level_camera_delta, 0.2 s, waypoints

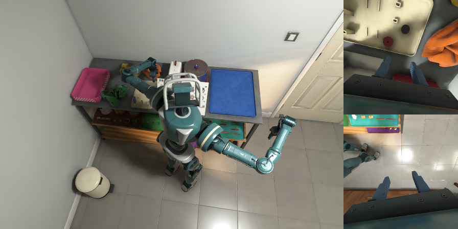R 631 1295 602, -1 100 0, 100 1 8, 60. L -217 1452 1280, 0 100 0, 13 0 99, 52. Base. Camera 1578, -4 85 52, 100 4 0

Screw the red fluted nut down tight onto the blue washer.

R500500500 L479543473500491500500 B500500500
